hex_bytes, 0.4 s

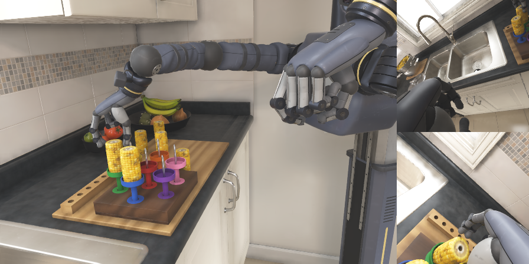R -229 254 750, 0 100 0, -97 0 23, 52, tips 14 13 124, 24 80 125, 6 80 125, -10 41 61, -22 40 55. L 144 130 401, 0 100 0, 100 0 9, 6, tips 17 -32 106, 18 -63 108, 7 -43 74, -10 -40 66, -22 -39 60. Base. Camera 437, -2 31 95, 100 6 0

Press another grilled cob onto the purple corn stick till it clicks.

56A90B70C7F77FF8C87358008008008008008008008008008018018118067F881F800800800800800800EEF800800800800800800800800800800800800800800800800800800
